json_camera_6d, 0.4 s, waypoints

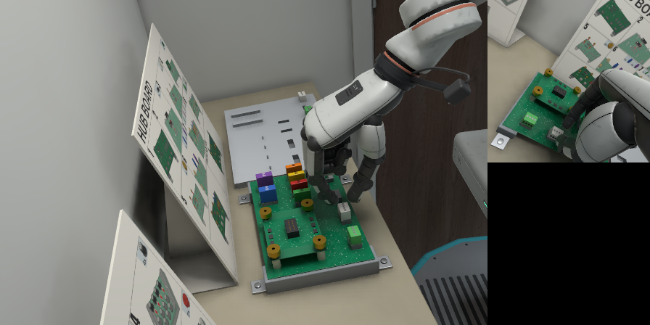R 155 49 762, 12 83 55, -99 12 4, 1, tips 22 50 175, 22 84 177, 9 61 102, -14 58 91, -30 56 82. Camera 561, -17 -81 -57
{"arm": {"position": [0.155, 0.049, 0.762], "rotation": [0.034, 0.548, -0.836, -0.992, 0.119, 0.038], "gripper": 0.001, "thumb": [0.022, 0.050, 0.175], "index": [0.022, 0.084, 0.177], "middle": [0.009, 0.061, 0.102], "ring": [-0.014, 0.058, 0.091], "little": [-0.030, 0.056, 0.082]}}

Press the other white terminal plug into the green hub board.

{"arm": {"position": [0.146, -0.056, 0.876], "rotation": [0.054, 0.554, -0.831, -0.990, 0.137, 0.026], "gripper": 0.006, "thumb": [0.022, 0.046, 0.177], "index": [0.022, 0.086, 0.178], "middle": [0.009, 0.062, 0.105], "ring": [-0.014, 0.057, 0.094], "little": [-0.030, 0.056, 0.084]}}
